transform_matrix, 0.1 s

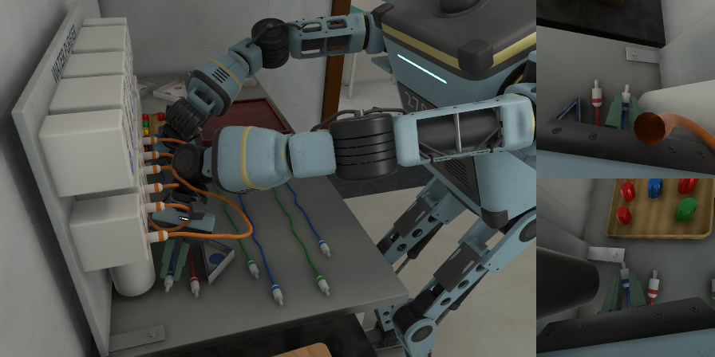R 708 -260 832, 36 -45 -82, -91 -36 -21, 13. L 707 138 837, 36 46 -81, 93 -27 26, 13. Base. Camera 684 697 1409, -23 -80 -56, -96 27 1
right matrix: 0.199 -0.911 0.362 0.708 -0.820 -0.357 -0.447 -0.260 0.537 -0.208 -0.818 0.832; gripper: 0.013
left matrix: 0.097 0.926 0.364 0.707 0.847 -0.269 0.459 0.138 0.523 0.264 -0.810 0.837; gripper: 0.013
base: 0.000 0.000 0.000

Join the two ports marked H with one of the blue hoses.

right matrix: 0.199 -0.911 0.361 0.708 -0.820 -0.357 -0.448 -0.260 0.537 -0.207 -0.818 0.836; gripper: 0.000
left matrix: 0.097 0.927 0.363 0.708 0.847 -0.269 0.459 0.138 0.523 0.262 -0.811 0.837; gripper: 0.000
